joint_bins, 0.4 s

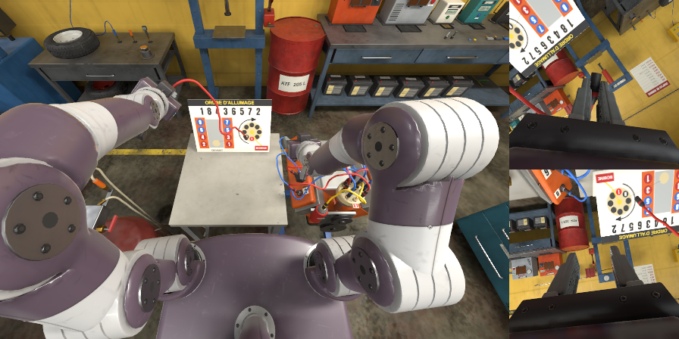R joints -6 -7 37 128 -1 -34 1, 469 -142 1231, 83 10 -55, -12 99 0, 50. L joints 8 -19 20 121 1 -5 -50, 490 248 1407, 88 12 -45, 25 69 68, 14. Torso joints 889. Base. Head 0 57. Camera 11 0 1751, 54 0 -84, 0 -100 0

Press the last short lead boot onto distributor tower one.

128 128 128 128 128 128 128 135 124 128 116 129 117 115 133 1 128 128 128 128 128 128
